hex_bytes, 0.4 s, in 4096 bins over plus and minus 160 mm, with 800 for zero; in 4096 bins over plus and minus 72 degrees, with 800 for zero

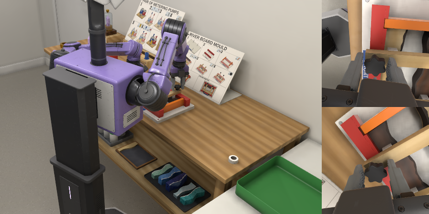R 120 865 1665, 0 100 0, -95 0 -31, 44. L -111 865 1655, 0 100 0, 84 0 55, 44. Base. Camera 958, 2 51 86, 100 -4 0

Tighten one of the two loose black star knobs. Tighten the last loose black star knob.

7FF8048028018052FF8908037FD8008007FE345890800800800
